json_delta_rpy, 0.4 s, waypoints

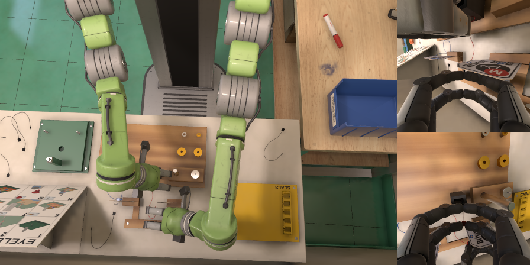R 497 -34 56, -4 22 -98, 10 97 21, 0, tips 18 -7 130, 18 6 130, -18 9 131, -18 -10 131. L 600 -39 47, -8 -70 -71, 4 71 -71, 0, tips 18 7 130, 18 -6 131, -18 -6 130, -18 6 130. Base. Camera 595 89 976, -26 -1 -97, -3 100 0

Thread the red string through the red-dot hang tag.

{"right": {"position": {"x": 16.1, "y": 8.5, "z": -1.1}, "rotation": {"roll": 0.0, "pitch": -1.8, "yaw": 0.1}, "thumb": {"thumb_x": 0.0, "thumb_y": 1.6, "thumb_z": -0.3}, "index": {"index_x": 0.0, "index_y": -2.3, "index_z": -1.3}, "middle": {"middle_x": 0.0, "middle_y": -4.9, "middle_z": -2.5}, "ring": {"ring_x": 0.0, "ring_y": 4.9, "ring_z": -2.4}}, "left": {"position": {"x": -7.8, "y": 9.7, "z": -0.6}, "thumb": {"thumb_x": 0.0, "thumb_y": -6.0, "thumb_z": -4.0}, "index": {"index_x": 0.0, "index_y": 10.4, "index_z": -6.6}, "middle": {"middle_x": 0.0, "middle_y": 9.4, "middle_z": -5.5}, "ring": {"ring_x": 0.0, "ring_y": -9.4, "ring_z": -5.5}}, "base": {"forward": 0.0, "left": 0.1, "turn_left": 0.0}}
